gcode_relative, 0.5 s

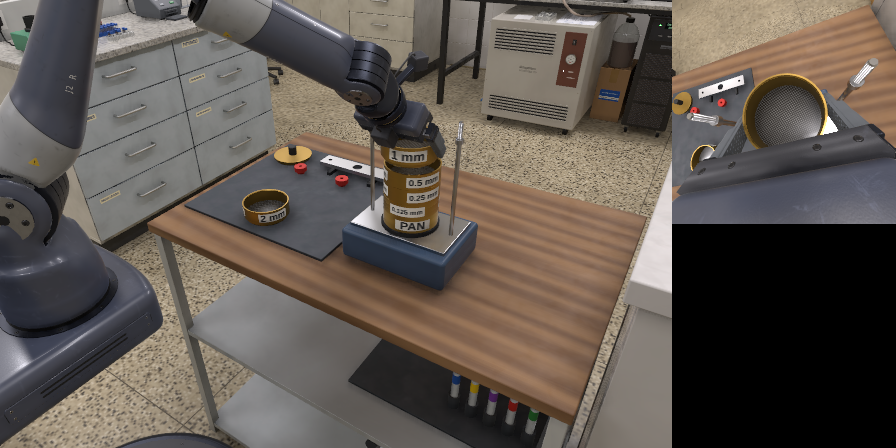R 586 -287 248, 68 3 -73, 3 -100 -1, 103. Base. Camera -146 -687 628, 66 52 -55, 59 -80 -4

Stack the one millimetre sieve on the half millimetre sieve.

G91 G1 X9.7 Y0.4 Z-23.4 A0.1 B0.1 C-0.2 S93.0
